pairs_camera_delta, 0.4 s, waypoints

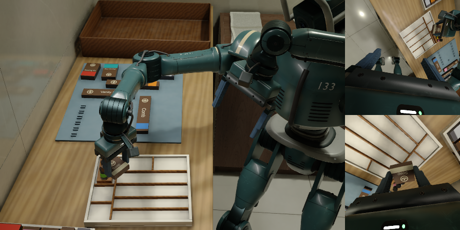R -155 141 1168, -7 73 68, -65 48 -59, 57. L 147 5 971, -31 78 54, -66 -59 47, 110. Base. Camera 956, 0 -78 -62

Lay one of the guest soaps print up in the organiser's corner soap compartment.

R: position x=-31 y=+65 z=-34 rotation rx=-0.7 ry=-26.6 rz=-20.8 grip=-2 | L: position x=+0 y=+0 z=+0 | base forward=+0 left=+0 turn_left=+0.0
